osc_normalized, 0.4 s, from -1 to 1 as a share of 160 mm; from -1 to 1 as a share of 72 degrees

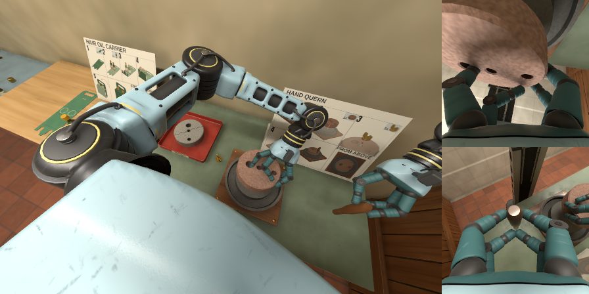R 375 -203 251, -73 19 -66, 25 97 0, 20, tips 19 -19 131, 19 17 130, -19 6 127, -19 -6 127. L 338 15 164, -61 0 -79, 24 -95 -19, 91, tips 18 47 133, 19 -60 130, -19 9 118, -19 35 132. Base. Head 37 60. Camera 110 40 645, 40 31 -86, 60 -80 0

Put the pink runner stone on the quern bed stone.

[0.000, -0.002, 0.000, 0.000, 0.000, 0.000, 0.91, 0.000, 0.000, 0.000, 0.000, 0.000, 0.000, 0.000, 0.000, 0.000, 0.000, 0.000, 0.000, 0.001, -0.004, 0.000, -0.001, 0.006, 0.007, -0.37, 0.000, 0.000, 0.000, 0.000, 0.000, 0.000, 0.000, 0.000, 0.000, 0.000, 0.000, 0.000, 0.000, 0.000, 0.000, 0.000, 0.000]
